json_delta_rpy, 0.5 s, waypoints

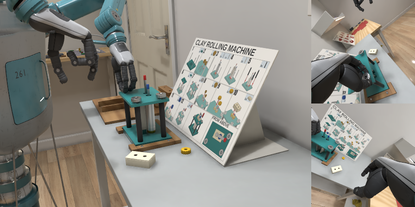R 448 -303 263, 0 0 -100, 97 26 0, 24, tips 15 19 125, 15 74 125, 6 43 74. L 446 37 149, 0 0 -100, -67 74 0, 18, tips 19 -29 124, 25 -63 126, 5 -61 125. Base. Camera 730 -923 393, -19 94 -29, 98 17 -8

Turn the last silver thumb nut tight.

{"right": {"position": {"x": -0.3, "y": 0.1, "z": 0.2}, "thumb": {"thumb_x": 0.1, "thumb_y": -0.3, "thumb_z": 0.0}, "middle": {"middle_x": 0.4, "middle_y": 0.7, "middle_z": 0.1}}, "left": {"position": {"x": 0.1, "y": 0.9, "z": 3.0}, "rotation": {"roll": 0.3, "pitch": -0.1, "yaw": 4.6}, "grip": 0.05, "thumb": {"thumb_x": 0.0, "thumb_y": 0.2, "thumb_z": 0.0}, "index": {"index_x": 0.0, "index_y": 0.2, "index_z": 0.9}, "middle": {"middle_x": 0.0, "middle_y": 0.9, "middle_z": 0.1}}}
